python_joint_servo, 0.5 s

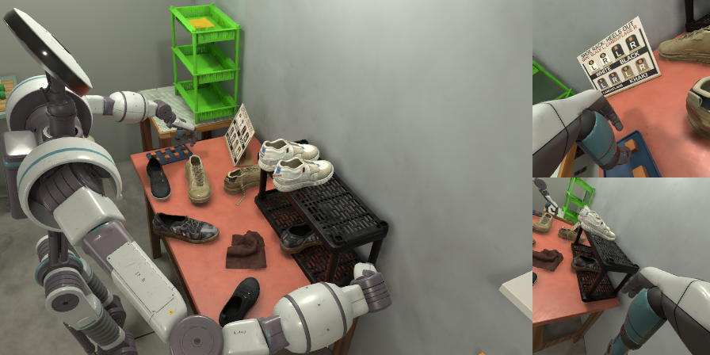R joints 43 64 -27 74 104 -64 -56, 698 -564 301, 12 13 -98, 70 69 17, 119, tips 21 -12 152, 30 128 154, 6 128 155. L joints 25 64 -30 66 78 -33 -10, 619 727 65, 0 0 -100, -100 -7 0, 21, tips 21 -29 153, 23 -86 154, 9 -54 93. Torso joints 562. Base. Camera -20 -1189 1399, 40 69 -61, 88 -46 7
right.servo_j([0.755, 1.110, -0.476, 1.294, 1.813, -1.109, -0.969])
right.gripper.move(0.119)
right.move_thumb(0.021, -0.012, 0.152)
right.move_index(0.030, 0.128, 0.154)
right.move_middle(0.006, 0.128, 0.155)
left.servo_j([0.432, 1.122, -0.523, 1.155, 1.360, -0.583, -0.180])
left.gripper.move(0.021)
left.move_thumb(0.021, -0.029, 0.153)
left.move_index(0.023, -0.086, 0.154)
left.move_middle(0.009, -0.054, 0.093)
torso.move(0.562)
base.move(0.000, 0.000, 0.000)

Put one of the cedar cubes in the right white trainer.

right.servo_j([0.756, 1.112, -0.475, 1.297, 1.813, -1.108, -0.967])
right.move_middle(0.006, 0.129, 0.155)
left.servo_j([0.445, 1.073, -0.547, 1.084, 1.385, -0.542, -0.245])
left.gripper.move(0.012)
left.move_thumb(0.021, -0.037, 0.153)
left.move_index(0.023, -0.082, 0.154)
